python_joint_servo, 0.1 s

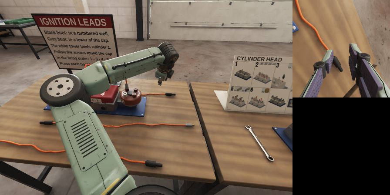R joints -52 107 81 103 -81 -75 60, 840 -16 124, 55 2 -83, 75 -44 49, 31. Torso joints 562. Base. Camera 240 9 501, 76 8 -65, 11 -99 0
arm.servo_j([-0.904, 1.870, 1.419, 1.804, -1.407, -1.316, 1.043])
arm.gripper.move(0.031)
torso.move(0.562)
base.move(0.000, 0.000, 0.000)

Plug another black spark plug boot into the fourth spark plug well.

arm.servo_j([-0.796, 1.871, 1.440, 1.662, -1.496, -1.407, 0.995])
